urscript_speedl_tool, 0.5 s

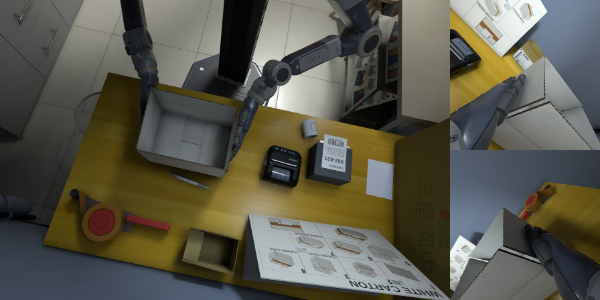R -103 759 334, 81 19 -56, -58 39 -71, 30, tips 56 104 74, 26 144 97, 4 154 101, -18 145 96, -40 124 82. L 30 761 305, -96 19 -19, -25 -39 88, 29, tips 56 -104 74, 26 -143 97, 4 -153 102, -18 -144 99, -40 -123 85. Base. Camera 1645, 7 95 29, 100 -7 0

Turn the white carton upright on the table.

speedl(in_tool([-0.055, 0.015, -0.009, 0.01, 0.09, -0.22]), a=5) # right
rq_move(182) # right
set_thumb([0.000, 0.000, 0.000]) # right
set_index([0.000, 0.000, 0.000]) # right
set_middle([0.000, 0.000, 0.000]) # right
set_ring([0.000, 0.000, 0.000]) # right
set_little([0.000, -0.004, 0.009]) # right
speedl(in_tool([-0.054, -0.013, -0.005, -0.01, 0.09, 0.22]), a=5) # left
rq_move(187) # left
set_thumb([0.000, 0.000, 0.000]) # left
set_index([0.000, 0.000, 0.000]) # left
set_middle([0.000, 0.000, 0.000]) # left
set_ring([0.000, 0.000, -0.002]) # left
set_little([0.000, 0.000, 0.000]) # left
set_base([0.000, 0.000, 0.000])
